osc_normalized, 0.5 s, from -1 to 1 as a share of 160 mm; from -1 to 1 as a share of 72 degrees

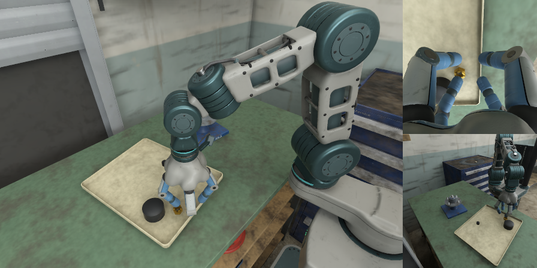R 433 268 44, 0 0 -100, -79 61 0, 44, tips 0 -31 158, 33 0 157, 0 31 157, -32 0 158. Base. Camera 156 502 525, 56 -58 -60, -73 -68 -2

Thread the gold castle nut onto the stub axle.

[0.048, 0.061, 0.064, -0.001, 0.000, -0.251, 0.56, 0.000, 0.005, 0.000, -0.043, 0.000, -0.002, 0.000, -0.031, -0.003, 0.009, 0.000, 0.000, 0.000, 0.000, 0.000]
